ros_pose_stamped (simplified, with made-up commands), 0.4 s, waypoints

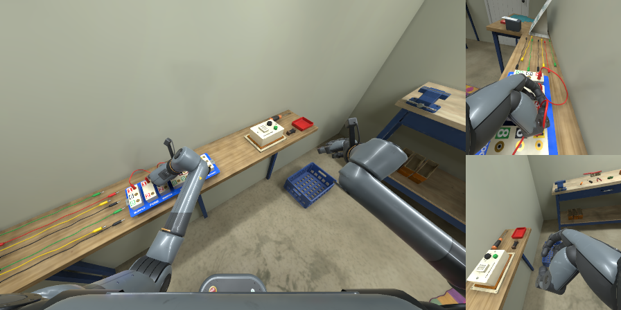R 518 -329 231, 60 41 -69, 42 -89 -16, 9, tips 17 28 107, 26 64 109, 6 44 75, -13 40 67. L 529 324 67, 58 42 -70, 71 -68 18, 0, tips 18 -36 106, 24 -50 105, 6 -45 64, -14 -42 57. Base. Head 0 48. Camera 125 -3 626, 67 0 -74, 0 -100 0
right_pose: {position: {x: 0.5183, y: -0.3287, z: 0.2307}, orientation: {x: -0.904, y: -0.173, z: -0.360, w: 0.156}}
right_gripper: {position: 0.0093}
right_thumb: {thumb_x: 0.0167, thumb_y: 0.0283, thumb_z: 0.1074}
right_index: {index_x: 0.0255, index_y: 0.0642, index_z: 0.1089}
right_middle: {middle_x: 0.0056, middle_y: 0.0440, middle_z: 0.0747}
right_ring: {ring_x: -0.0131, ring_y: 0.0404, ring_z: 0.0668}
left_pose: {position: {x: 0.5291, y: 0.3240, z: 0.0668}, orientation: {x: -0.834, y: -0.394, z: -0.379, w: 0.072}}
left_gripper: {position: 0.0000}
left_thumb: {thumb_x: 0.0175, thumb_y: -0.0359, thumb_z: 0.1064}
left_index: {index_x: 0.0242, index_y: -0.0496, index_z: 0.1054}
left_middle: {middle_x: 0.0056, middle_y: -0.0451, middle_z: 0.0637}
left_ring: {ring_x: -0.0135, ring_y: -0.0425, ring_z: 0.0571}
base: {forward: 0.0000, left: 0.0000, turn_left: 0.000}
head: {pan: -0.001, tilt: 0.836}

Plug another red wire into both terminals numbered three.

right_pose: {position: {x: 0.5204, y: -0.3273, z: 0.2305}, orientation: {x: -0.905, y: -0.167, z: -0.359, w: 0.153}}
right_gripper: {position: 0.0092}
right_thumb: {thumb_x: 0.0168, thumb_y: 0.0288, thumb_z: 0.1074}
right_index: {index_x: 0.0260, index_y: 0.0638, index_z: 0.1089}
right_middle: {middle_x: 0.0056, middle_y: 0.0440, middle_z: 0.0739}
right_ring: {ring_x: -0.0132, ring_y: 0.0404, ring_z: 0.0666}
left_pose: {position: {x: 0.5304, y: 0.3258, z: 0.0483}, orientation: {x: -0.837, y: -0.395, z: -0.372, w: 0.073}}
left_thumb: {thumb_x: 0.0185, thumb_y: -0.0476, thumb_z: 0.1026}
left_index: {index_x: 0.0233, index_y: -0.0439, index_z: 0.1039}
left_middle: {middle_x: 0.0056, middle_y: -0.0451, middle_z: 0.0636}
left_ring: {ring_x: -0.0134, ring_y: -0.0426, ring_z: 0.0579}
base: {forward: -0.0002, left: 0.0000, turn_left: -0.001}
head: {pan: -0.005, tilt: 0.839}
